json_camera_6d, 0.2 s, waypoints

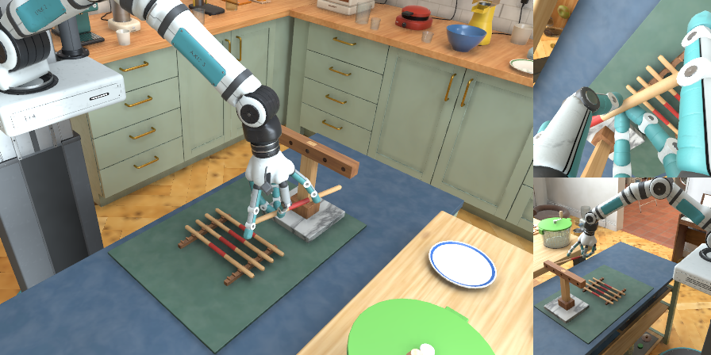R 24 74 1019, 16 86 49, -55 -34 77, 9, tips 0 -12 146, 98 -32 141, 7 10 146, -7 10 146, -89 -29 145. Base. Camera 857, 5 -82 -57
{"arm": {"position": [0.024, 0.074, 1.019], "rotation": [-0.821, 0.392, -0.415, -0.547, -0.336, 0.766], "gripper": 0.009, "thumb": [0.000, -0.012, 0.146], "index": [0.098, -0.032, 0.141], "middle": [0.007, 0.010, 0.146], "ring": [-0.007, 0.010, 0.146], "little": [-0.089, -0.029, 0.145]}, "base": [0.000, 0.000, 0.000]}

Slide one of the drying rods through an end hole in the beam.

{"arm": {"position": [0.048, 0.060, 1.007], "rotation": [-0.713, 0.456, -0.533, -0.677, -0.249, 0.692], "gripper": 0.000, "thumb": [0.000, 0.003, 0.137], "index": [0.100, -0.033, 0.139], "middle": [0.001, -0.002, 0.138], "ring": [-0.001, -0.002, 0.139], "little": [-0.090, -0.029, 0.145]}, "base": [0.000, 0.000, 0.000]}
